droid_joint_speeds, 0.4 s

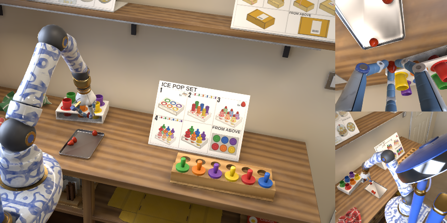R joints 9 34 10 105 -14 26 -37, 584 -7 89, 26 -1 -96, 65 74 17, 18, tips 0 -15 146, 15 9 146, -16 9 146. Torso joints 582. Base. Camera -800 -649 957, 86 17 -48, 23 -97 8

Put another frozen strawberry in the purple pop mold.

[-0.09, 0.35, 0.05, -1.01, 0.04, 0.66, -0.06, 0.98, 0.000, 0.000, 0.000, 0.002, -0.002, 0.001, 0.000, 0.000, 0.000, 0.000, 0.000, 0.000, 0.000]
